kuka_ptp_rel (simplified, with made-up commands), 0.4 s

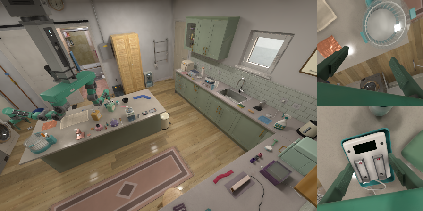R joints 74 -30 39 82 144 111 20, 101 -581 936, 0 0 -100, -77 64 0, 84. L joints 14 42 34 33 127 139 113, 623 395 1216, 0 0 -100, 0 100 0, 104. Torso joints 520. Base. Camera -1308 943 2287, 22 -75 -63, -97 -25 -4

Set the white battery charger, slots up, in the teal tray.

R: PTP_REL {A1 0.01, A2 2.15, A3 -3.01, A4 -2.75, A5 2.49, A6 -5.07, A7 2.47}
R: GRIP(72.0)
